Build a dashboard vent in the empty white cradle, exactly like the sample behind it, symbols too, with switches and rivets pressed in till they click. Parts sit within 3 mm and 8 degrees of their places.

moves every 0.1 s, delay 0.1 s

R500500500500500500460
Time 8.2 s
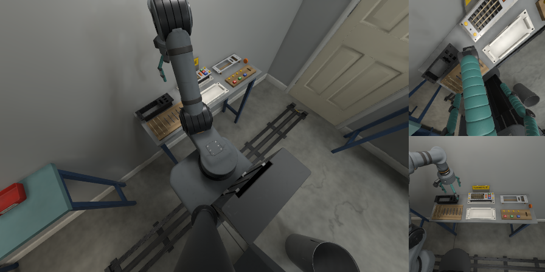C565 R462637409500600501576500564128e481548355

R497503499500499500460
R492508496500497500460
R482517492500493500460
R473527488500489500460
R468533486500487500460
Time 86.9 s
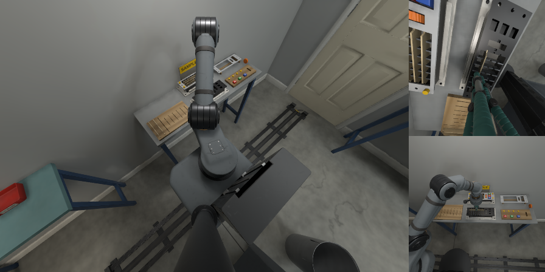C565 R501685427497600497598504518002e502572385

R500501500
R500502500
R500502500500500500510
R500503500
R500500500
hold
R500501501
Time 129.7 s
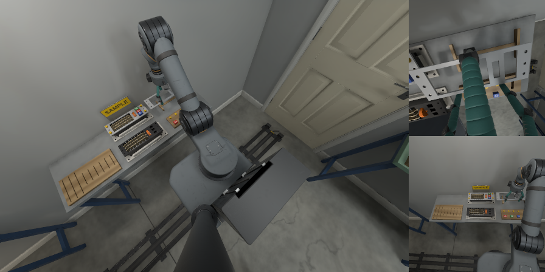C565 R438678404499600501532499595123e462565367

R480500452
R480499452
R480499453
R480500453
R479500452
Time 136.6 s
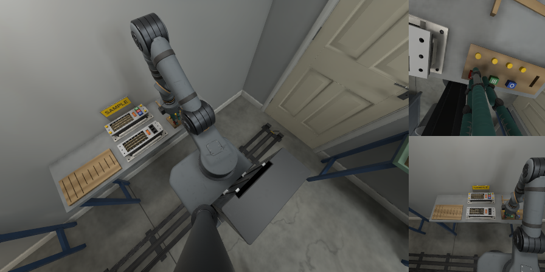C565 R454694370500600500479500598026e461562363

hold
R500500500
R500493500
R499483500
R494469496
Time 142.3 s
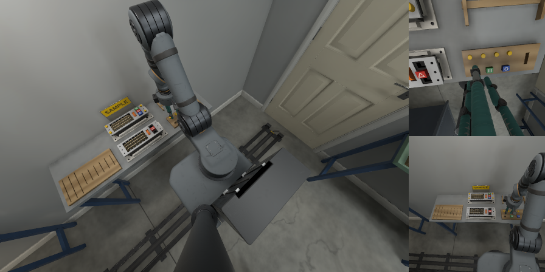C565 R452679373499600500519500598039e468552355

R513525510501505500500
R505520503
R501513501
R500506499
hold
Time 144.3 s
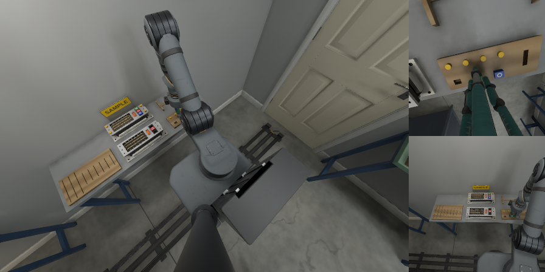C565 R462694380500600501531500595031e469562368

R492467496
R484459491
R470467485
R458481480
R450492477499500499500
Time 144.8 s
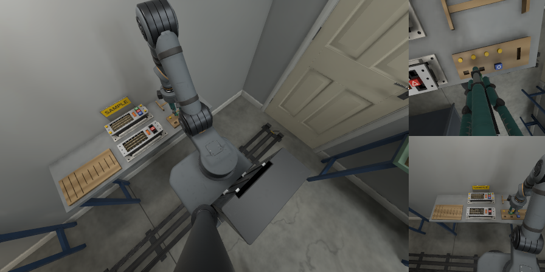C565 R457679378499600501531499595031e469551354

R449498476
R451500476500501500500
R453500476
R457500479
R463501482
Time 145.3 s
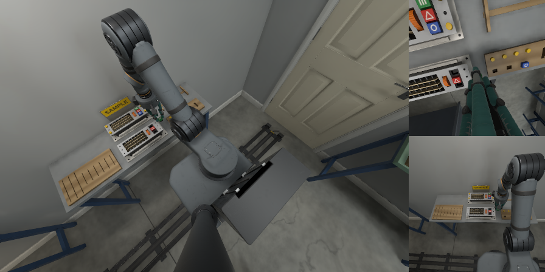C565 R429675363501600500532499595031e452552342

R472505487
R481508491
R490509495
R496508499
hold
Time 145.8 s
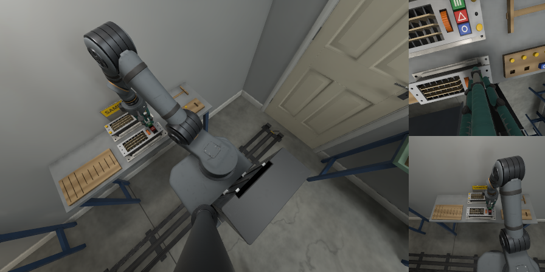C565 R415678357501600500533499595031e443556338

hold
hold
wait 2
R500501500
R501502499499500500500
R501503499
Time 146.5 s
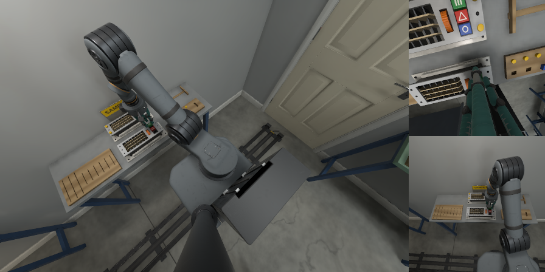C565 R415679357500600500532500595031e442557338

R500503500
R500503500
R500503500
R500503500
R500503500
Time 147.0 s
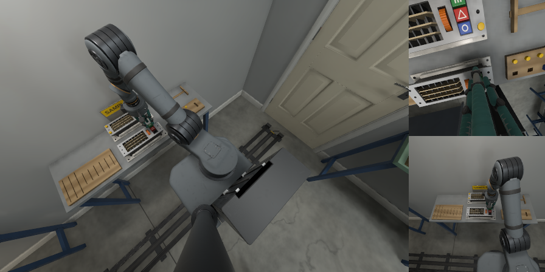C565 R415681357500600499532500595031e442558339

R500503500
R500503500
R500503500
hold
hold
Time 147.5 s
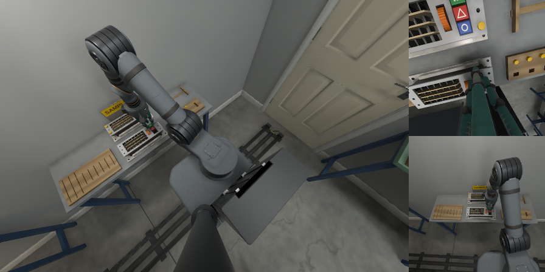C565 R415683357500600499532501595031e441559339

hold
R500503500
R500506500
R500507500
R500509500
hold
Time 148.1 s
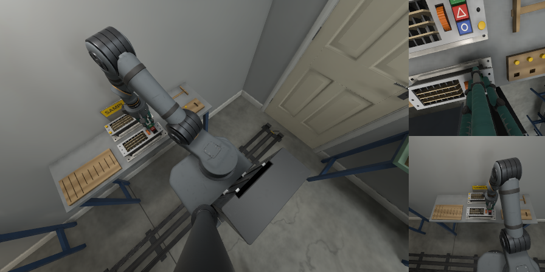C565 R415684357500600500532500595031e440560340

R500508500500499500510
R500505500500499500506
R500501500
R500496501
R501497500
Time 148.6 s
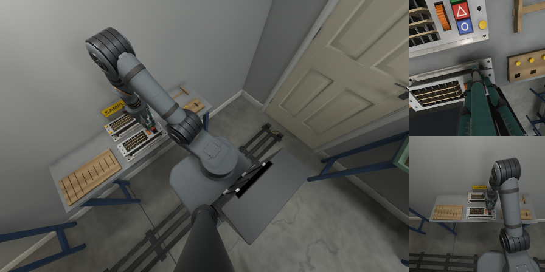C565 R415685356500600499532500595037e440560340

hold
hold
hold
hold
R501491500500500500503
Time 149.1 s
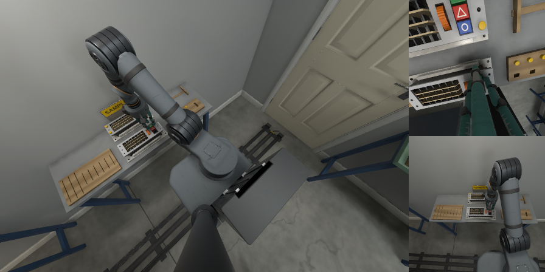C565 R415684357500600500532500595037e440559340

R504484502500498500503
R518486508500492500500
R532494515500485500500
R539498518500482500500
R539500519500481500500
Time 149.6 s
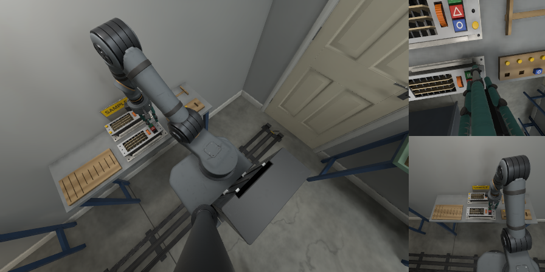C565 R423679360500600500520500598040e447555342

R539500518500481500500
R539500518500481499500
R539500518500481499500
R539500518500481500500
R539500518500481500500
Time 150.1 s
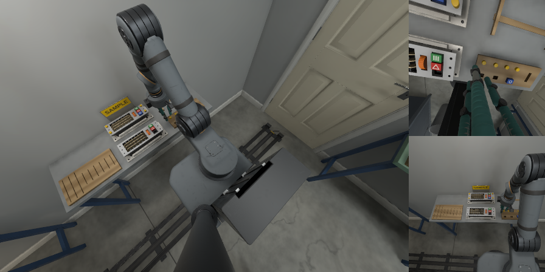C565 R444679370500600500484500599040e462552351

R540500518500481499500
R539500518500481499500
R539501519500481500500
R538505518500481500500
R535511516500483500500
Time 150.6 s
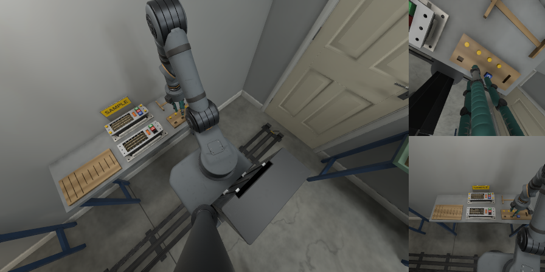C565 R466679380500600500450500587040e478551360

R525519512500488500500
R514525507501493499500
R505521503501497499500
R501513500
R500505500
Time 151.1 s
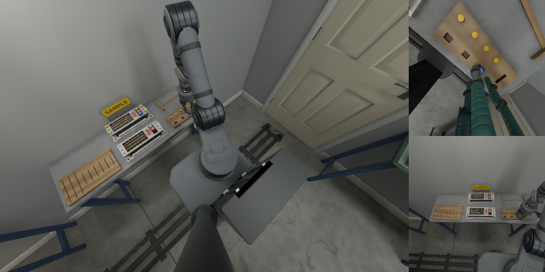C565 R477688385500600500434500575040e484558370

hold
R500500500
hold
hold
hold
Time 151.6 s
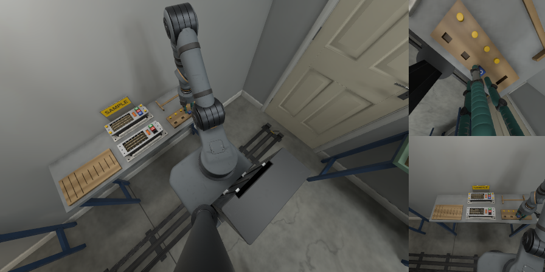C565 R477690386500600501434500575040e484559372

R500504500
R500508501
R500509501
R500507500500501500460
R500504499
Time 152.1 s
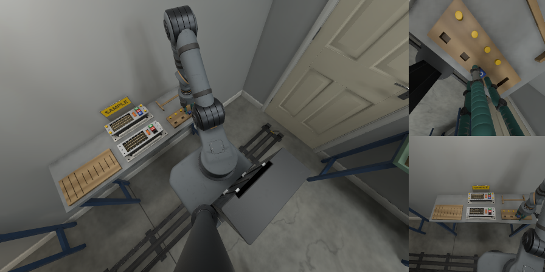C565 R477693386500600500434500575040e483561373

R500502500
hold
hold
hold
R500499500
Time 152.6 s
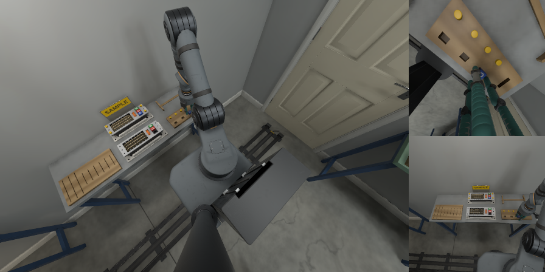C565 R477694386500600500435500576032e482563374

R500492500
R499484499
R496471496
R490462492
R480465483
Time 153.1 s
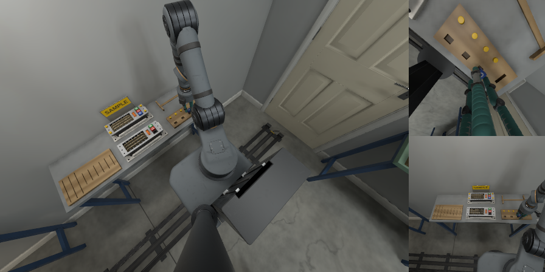C565 R476685385500600501435499576031e484557369

R470476475
R463487470
R461496468
R461500468
R461500467
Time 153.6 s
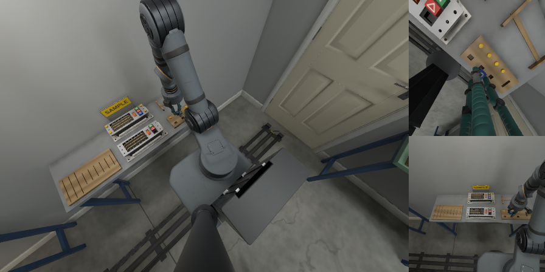C565 R459675370500600501435500576031e475548352

R461500467
R461500468
R462500469499500501500
R465500471
R470500475
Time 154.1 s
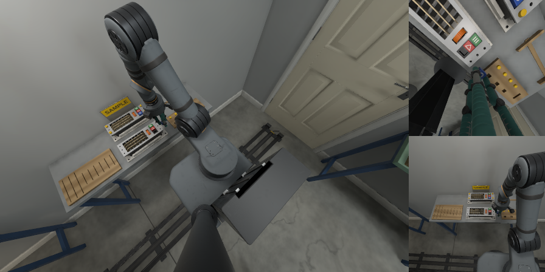C565 R438675353500600500435500576031e460548340

R474501479
R481505484
R487509490
R494509495
R498507498
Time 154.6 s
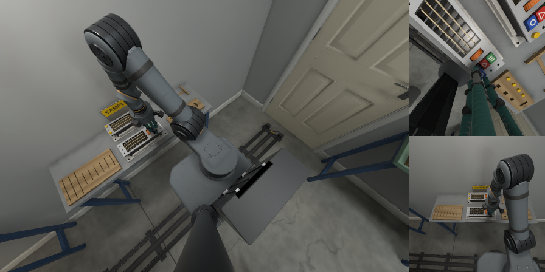C565 R427678344500600500435500576031e449550333

hold
R500501500
hold
hold
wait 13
R500502500
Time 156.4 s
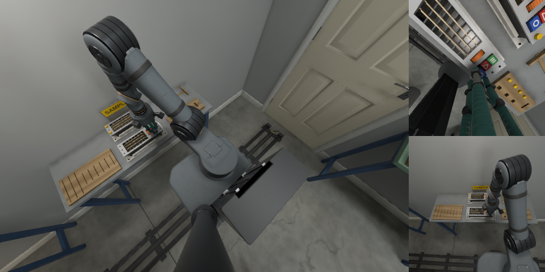C565 R426680344499600500435500576031e448551333

R501504499
R500505499
R500504499
R500503500
R500503500
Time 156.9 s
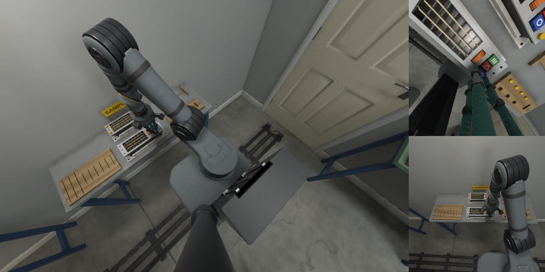C565 R427681343499600500435500576031e446553334

R500503500
R500503500
hold
hold
hold
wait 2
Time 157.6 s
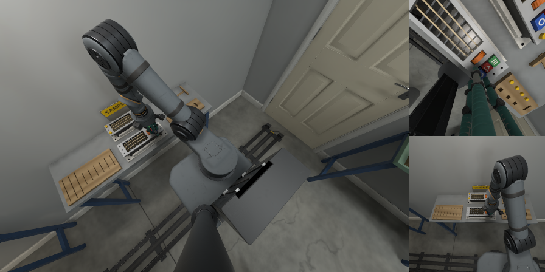C565 R426683343499600500435500576031e445553334

R500501500
R500504500
R500506500
R500507500
R500506500
R500507500
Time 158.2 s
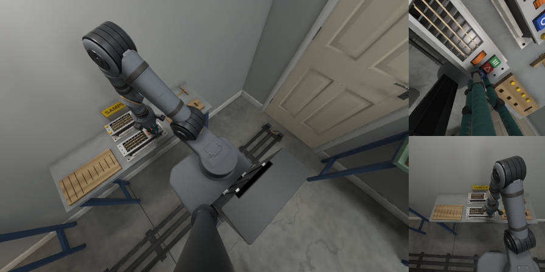C565 R426684344499600500435499576031e444555335

R500506500499500499510
R500502500499500499506
R500498500
R500496500
R500497500
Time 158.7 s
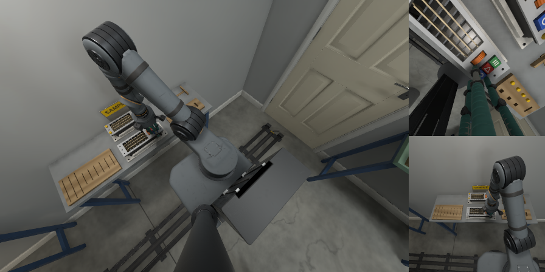C565 R427684343499600500435500576037e444555335

hold
hold
hold
hold
R501492500
R502486503500502500485
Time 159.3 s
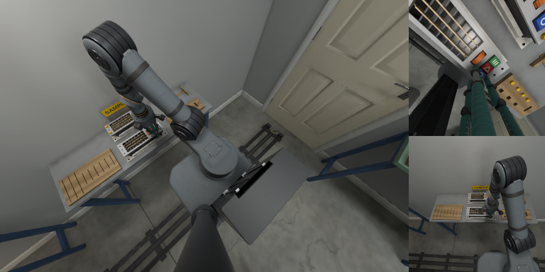C565 R427684343499600500435500576037e445554335

R508487516500507500500
R514493531500513500500
R518498540500516500500
R519500542500518499500
R519500541500518499500
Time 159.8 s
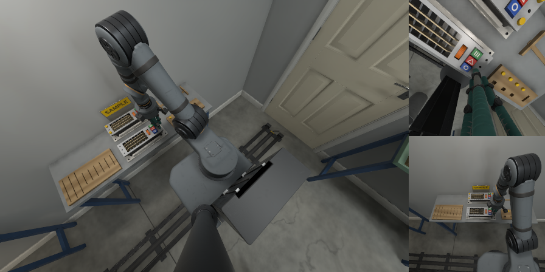C565 R431679353499600500446500584022e453551341

R519502540501517500500
R517511536501515500500
R515520531501513500500
R509525520501509500500
R504525510501504500500
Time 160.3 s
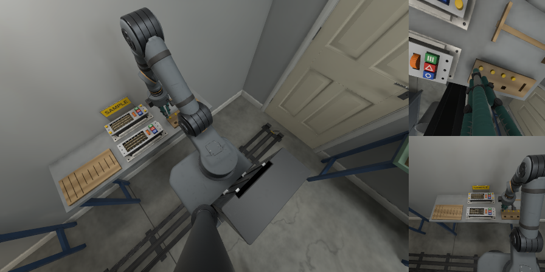C565 R441683375500600500476500597022e459557355

R501518502501501500500
R500511500
hold
hold
R500500500
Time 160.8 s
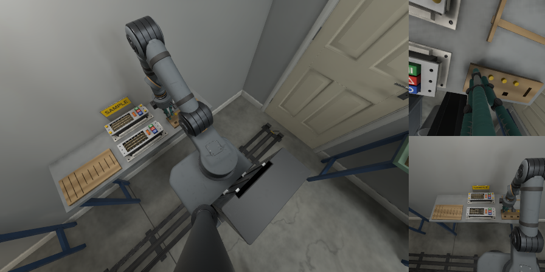C565 R443692378500600500480500598022e457563361

hold
hold
R500504499
R500508499
R499508500
R499506501500500500478
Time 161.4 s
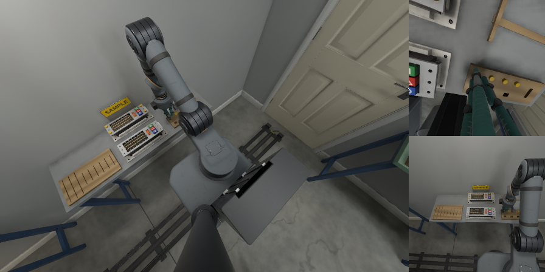C565 R443694377500600500480500598022e456564362

R500504500
hold
hold
hold
hold
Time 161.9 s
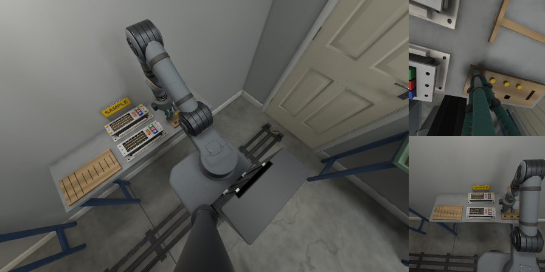C565 R443695378500600500480500598014e455566363

R500499500
R500491500
R499481499
R496467497
R491457492
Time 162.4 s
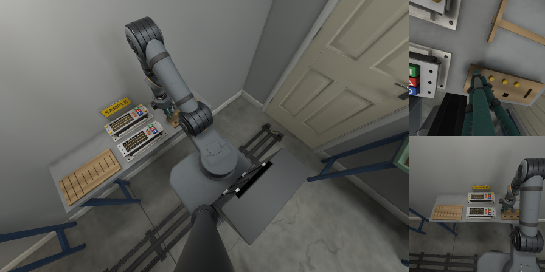C565 R443693377500600501480499598013e457562360

R479463482
R469478474
R465490472499500499500
R468498475
R476503481
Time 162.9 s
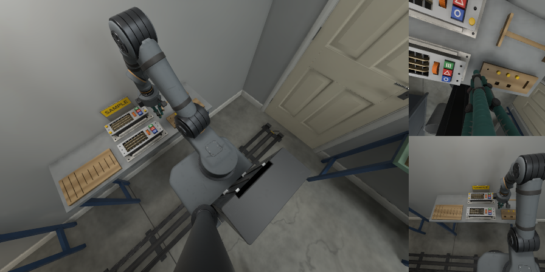C565 R431676368500600500480500598013e455553346

R483507486
R491508492
R496507497
R499505499
R500502500
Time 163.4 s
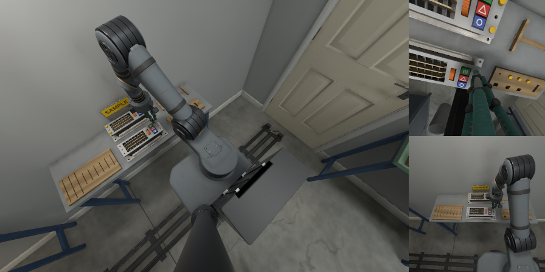C565 R423678361500600500480500598013e448555343

hold
hold
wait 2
R501502501500501500500
R501503501
R500504500
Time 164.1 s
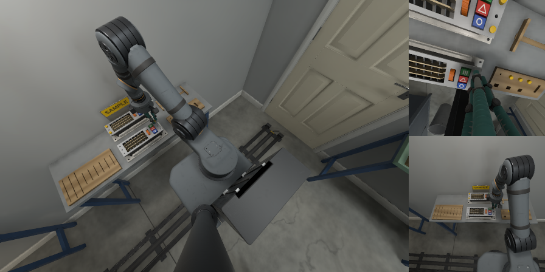C565 R422680361500600500481500598013e448556343

R500504500
R500504500
R500503500
R500503500
R500504500
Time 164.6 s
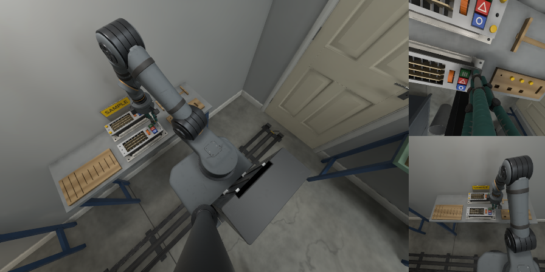C565 R422682361500600500481500598013e447557344

R500504500
R500503500
hold
hold
hold
R500503500
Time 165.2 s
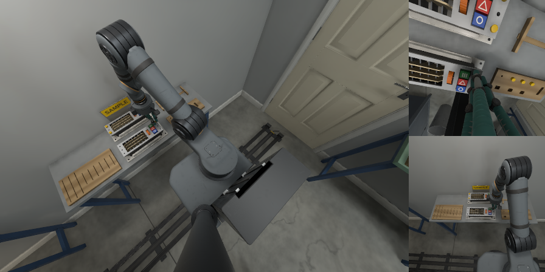C565 R422683361500600500481500598013e446558344

R500506500
R500507500
R500507500
R500507500
R500507500499500500510
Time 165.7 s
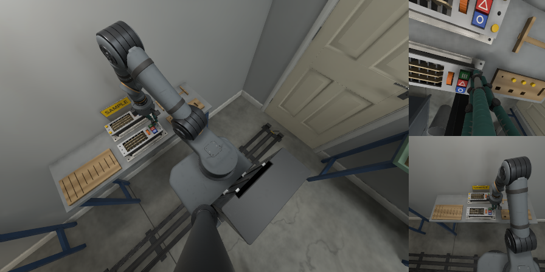C565 R422684362500600500481500598013e445559345

R500504500499500500508
R500501500
R500496500
R500496500
R500498500
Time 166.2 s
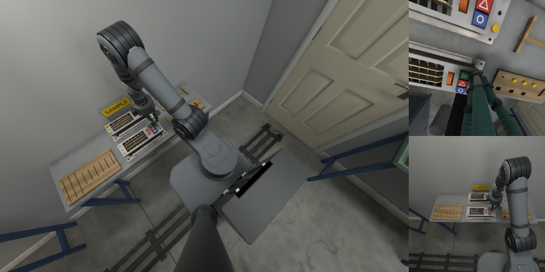C565 R423684361500600499481501598021e446559345

hold
hold
R500493500
R502487502
R514488511
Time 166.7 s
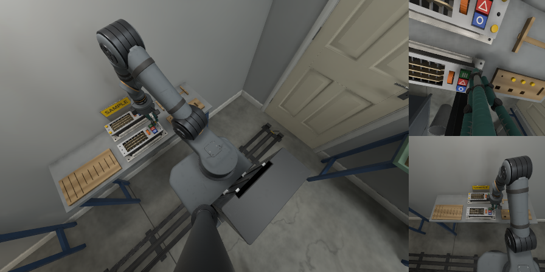C565 R423683361500600499481501598021e447558344

R526492521
R533496528500500500500
R536499531
R537501530
R536503530501499500500
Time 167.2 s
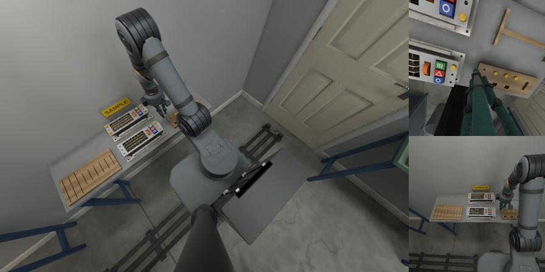C565 R438679374499600500481500598021e458555351

R531512526
R524520520
R514524512
R506522506
R502516501
